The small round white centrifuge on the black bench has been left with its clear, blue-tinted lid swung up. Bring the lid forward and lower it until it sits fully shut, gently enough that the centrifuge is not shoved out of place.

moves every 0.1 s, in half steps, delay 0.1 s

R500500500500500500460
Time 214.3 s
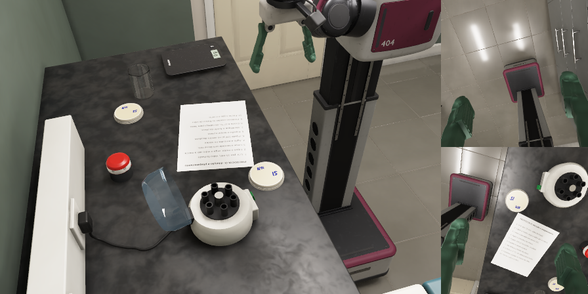C544 R524611421500600500403500476100e504573477 L632624387500600500403500476100e652587440

R494502494499504502460
R484504485496512502460
R470506473493522503460
R456512462492530505460
R447516456491534506460
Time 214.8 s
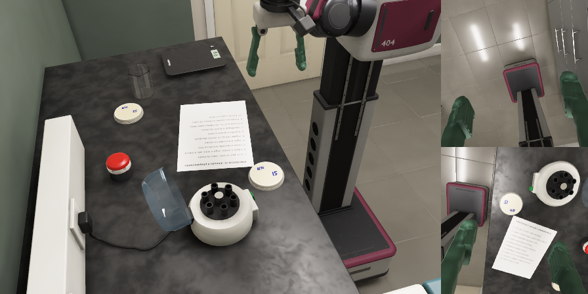C544 R519612416498600497401498488079e502576475 L632624387500600500403500476100e652587440

R447516456488534507460 L500500500
R449514457488534507460
R450516460488536507460
R449516462488536507460e493520486
R448516463486536507461e496514488
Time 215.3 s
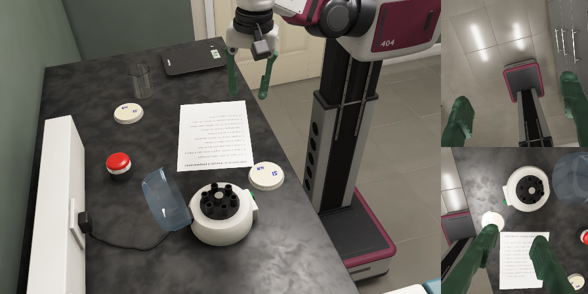C544 R504617404491599489403493522035e499582469 L632624387500600500403500476100e652587440

R445518464486536507500e502500494
R445518464486534507500e506492494
R448516466484534506500e509486494
R449516469484536506500e513482494
R449518472484534506500e515482491 Le502506497
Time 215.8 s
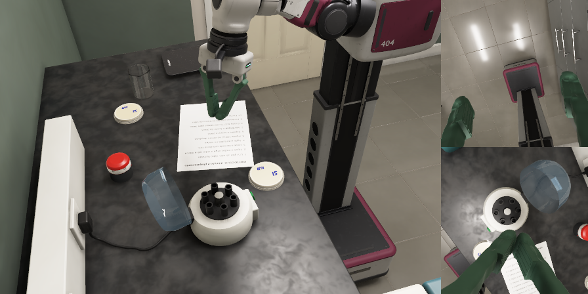C544 R490622395481596481416494554000e500583467 L631624387500600500403500476100e652587440

R449518472484534506500
R449518472484534506500
R450518474484534506500
R452518476482534505500
R452520476482534505500
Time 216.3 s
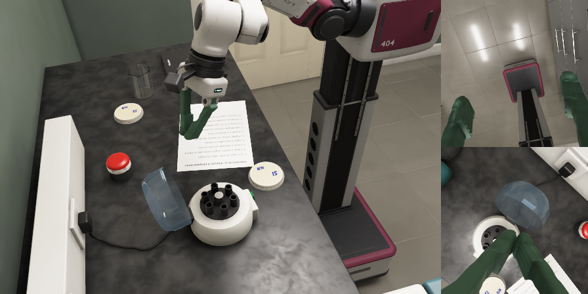C544 R475628388469592477438499579000e504579463 L632624387500600500403500476100e652587440

R454520479484534506500
R457518482484532506500 Le502506497
R463516483485526505500
R473514487490520505500
R486508493492512505500
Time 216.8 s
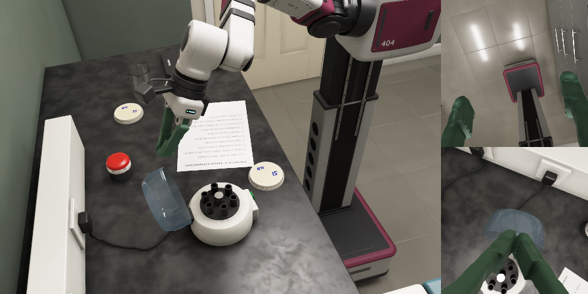C544 R464633383458587475463509592000e509578456 L632624387500600500403500476100e652587440

hold
R500498500
hold
hold
R500498500
R493494503
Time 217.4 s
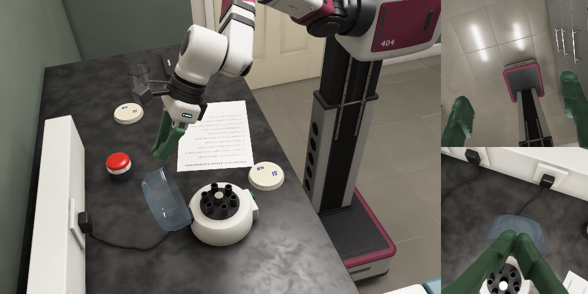C544 R462634383456586474466511593000e510578454 L632624387500600500403500476100e652587440

R482486505499500502500
R472480510496498502500
R464476515495498504500
R455474518494500506500
R451478520492500505500
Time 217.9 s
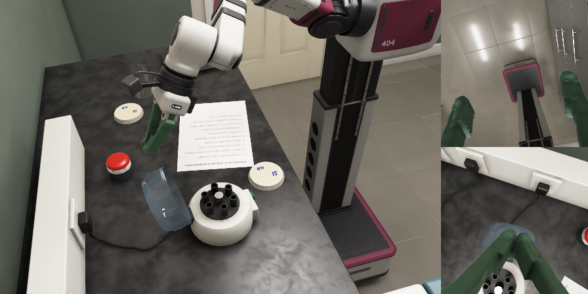C544 R457630384455585471465513593000e505580458 L632624387500600500403500476100e652587440

R451488520495500504500
R453500517495502504500e464558515
R460510514e464574508
R470522506e473578494
R482532498500502500500e483576482 Le502506497
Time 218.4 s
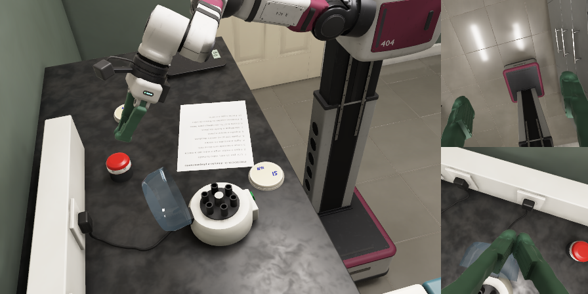C544 R444628390453582467465517592000e495595464 L631624387500600500403500476100e652587440

R496538488501502498500
R511538479504500498500
R522534474505498496500
R529530471505498496500
R531522470505498496500
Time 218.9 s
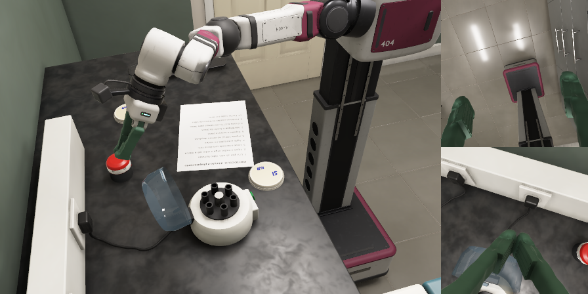C544 R444637386455584469465515593000e494614455 L631624387500600500403500476100e652587440

R531516475504496498500
R528510480503496499500 Le502504497
R518506488503498499500
R509502494
hold
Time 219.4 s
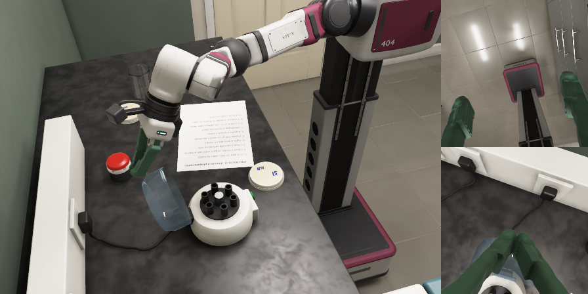C544 R451642379458586471463513592000e499621446 L632624387500600500403500476100e652587440

hold
hold
hold
R492514497
R483530494
R471548490
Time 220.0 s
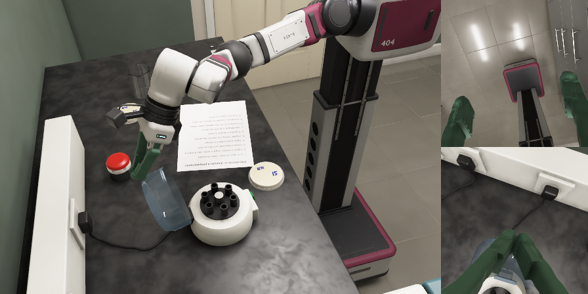C544 R450644379458586471463513592000e499622445 L632624387500600500403500476100e652587440

R461562487
R469562489
R484550495
R505530503
R525510509500502500500
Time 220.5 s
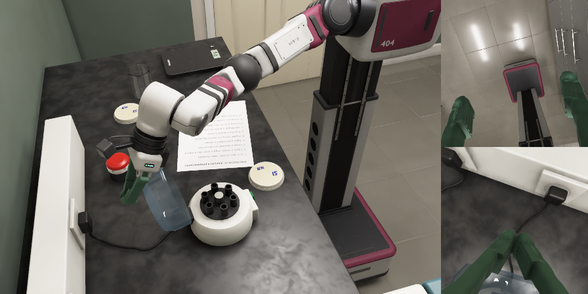C544 R443659376458586471463513592000e504627439 L631624386500600500403500476100e652588440

R537486517501502498500
R549470520505502496500
R567464525506504494500
R584466529506504494500
R595478533507502493500
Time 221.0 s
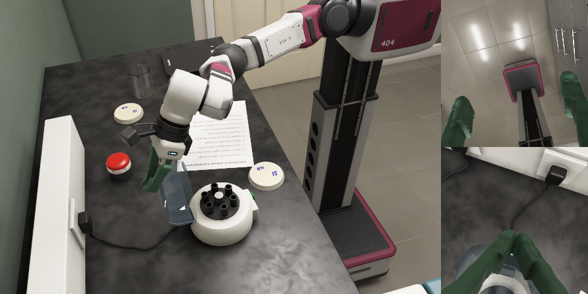C544 R457653381459588475466511593000e497626450 L631624387500600500403500476100e652588440

R600492537507502493500
R602510538509504494500
R599526536510504492500
R586538530508504491500
R572544525507504493500
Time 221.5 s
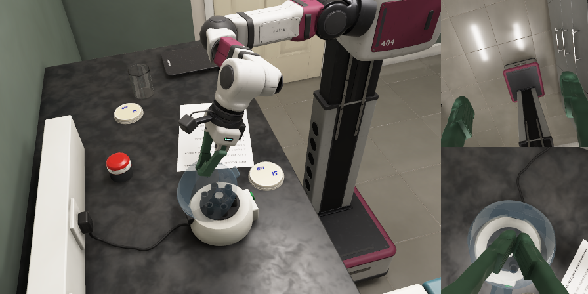C544 R483655391462591482469506595000e492615461 L632624387500600500403500476100e652588440

R555542519504504493500
R542534513503502495500
R529528510
R520524506502500497500
R509518504
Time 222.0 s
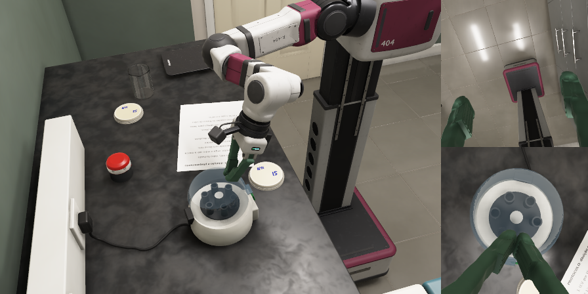C544 R496665395465593486471503596000e492625460 L632624387500600500403500476100e652588440

R503514502
R502514501
R500516500
R497520501
R496522499
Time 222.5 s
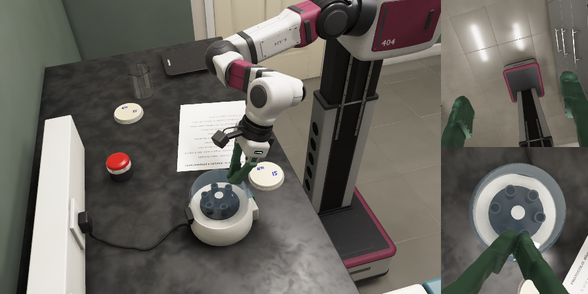C544 R497668395465593486471504596000e493630459 L632624387500600500403500476100e652588440

hold
R494520498
hold
hold
R492500497
R492482497500500500540
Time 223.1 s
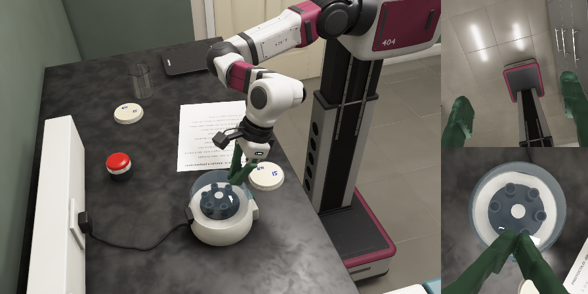C544 R497669396466593486471503596000e493631459 L632624387500600500403500476100e652588440

R497456498500500500540
R503434502500500500540
R507424504500500500540
R508422503500500500540
R504428501500500500540
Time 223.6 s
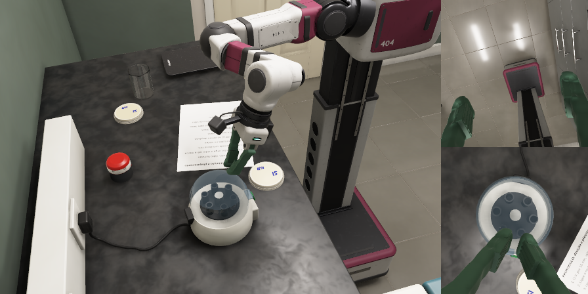C544 R496656395466593487471503596012e492616460 L631624387500600500403500476100e652587440

R502438501500500500540
R500454500500500500540
R500472500500500500540
R502486501500500500540
R502496501500500500540
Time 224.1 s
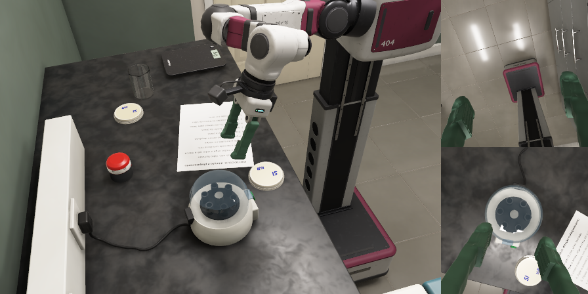C544 R497641396466593486471503596057e493607459 L632624387500600500403500476100e652588440

R500500500500500500534
R499500502
hold
hold
hold
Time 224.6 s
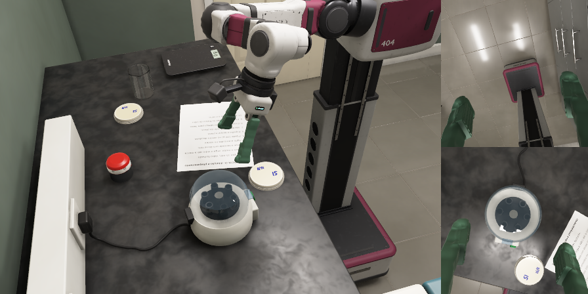C544 R497641396466593487471503596100e493606459 L632624387500600500403500476100e652588440

hold
hold
hold
R500500500
hold
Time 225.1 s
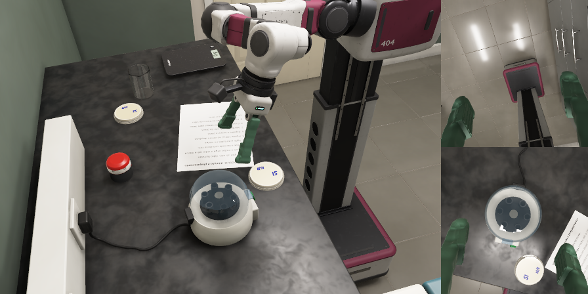C544 R497641396466593486471503596100e493606459 L632624387500600500403500476100e652588440

hold
hold
hold
hold
hold
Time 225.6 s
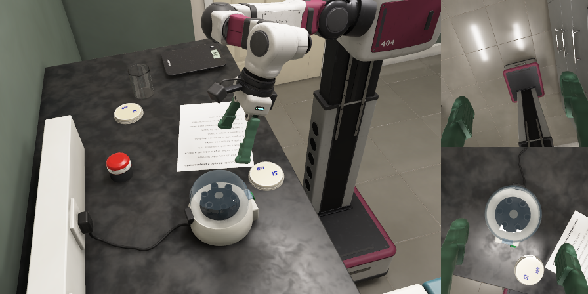C544 R497641396466593486471503596100e493606459 L632624387500600500403500476100e652588440

done
